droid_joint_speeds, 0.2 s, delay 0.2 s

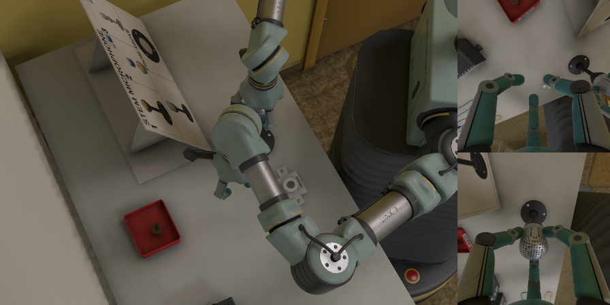R joints 108 1 -99 93 -102 97 57, 429 84 157, 0 0 -100, -100 -4 0, 37, tips 0 -27 146, 23 12 145, -23 14 146. L joints 109 53 -91 106 -119 125 -46, 459 284 221, 0 0 -100, 54 -84 0, 37, tips 0 27 147, 23 -13 146, -23 -13 147. Torso joints 298. Base. Camera 403 880 1687, 5 -41 -91, -99 -14 1

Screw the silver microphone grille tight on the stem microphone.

[-0.14, 0.01, 0.17, -0.02, -0.24, 0.25, 2.02, 0.85, 0.000, 0.000, 0.000, 0.000, 0.000, 0.000, 0.000, 0.000, 0.000, -0.01, 0.00, 0.00, 0.00, 0.00, -0.01, 0.00, 0.74, 0.000, 0.000, 0.000, 0.000, 0.000, 0.000, 0.000, 0.000, 0.000, 0.002, 0.000, 0.000, 0.00]
